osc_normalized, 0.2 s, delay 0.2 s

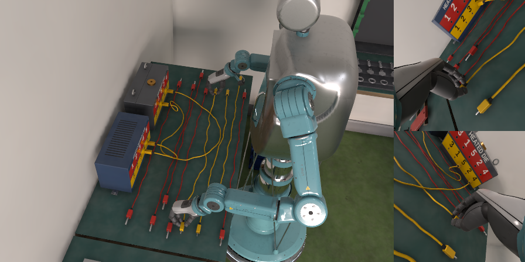R 326 -291 820, 1 -12 -99, 99 13 0, 7, tips 15 35 124, 23 56 126, 6 57 125. L 327 408 820, 1 12 -99, -99 13 1, 7, tips 16 -36 124, 24 -58 125, 6 -58 125. Base. Camera 181 1093 2048, 11 -67 -73, -98 -19 3

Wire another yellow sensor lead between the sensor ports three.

[0.075, 0.169, 0.071, -0.004, -0.003, 0.226, 1.00, 0.000, 0.000, 0.000, 0.000, 0.000, 0.000, 0.000, 0.000, 0.000, 0.072, -0.182, 0.071, 0.000, -0.001, -0.224, 1.00, 0.000, 0.000, 0.000, 0.000, 0.000, 0.000, 0.000, 0.000, 0.000, 0.000, 0.000, 0.000]
